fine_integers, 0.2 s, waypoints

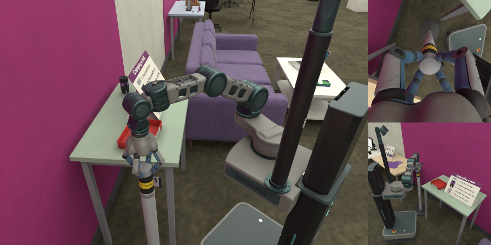R 320 451 157, 0 -1 -100, -87 -49 1, 49, tips 0 -34 155, 34 0 155, 0 34 156, -34 0 156. Base. Camera -269 854 833, 57 -59 -56, -72 -69 0
32013,45074,15730,27045,-15846,-5,4873,0,-3416,15512,3382,0,15539,0,3357,15587,-3395,0,15567,0,0,0

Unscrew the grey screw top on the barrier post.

32017,45094,15810,27049,-15924,7,3955,0,-3516,15514,3483,0,15540,0,3459,15588,-3495,0,15568,13,1,-2
